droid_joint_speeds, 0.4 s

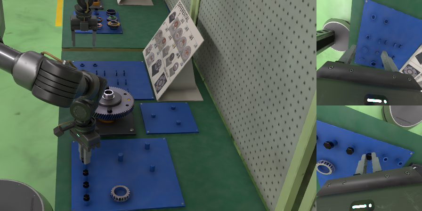R joints 91 46 -123 117 -60 -13 -54, 419 -325 44, 0 0 -100, -50 86 0, 16. L joints 103 46 -113 124 -74 0 79, 431 300 161, 0 0 -100, 100 4 0, 75. Torso joints 782. Base. Camera 396 -1419 987, 19 81 -55, 98 -17 9

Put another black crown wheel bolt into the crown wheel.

[0.42, 0.08, 0.08, 0.28, -0.27, 0.30, 0.23, 1.00, -0.01, 0.00, 0.00, 0.00, 0.00, -0.01, 0.00, 0.32, 0.003, 0.000, 0.000, 0.000]
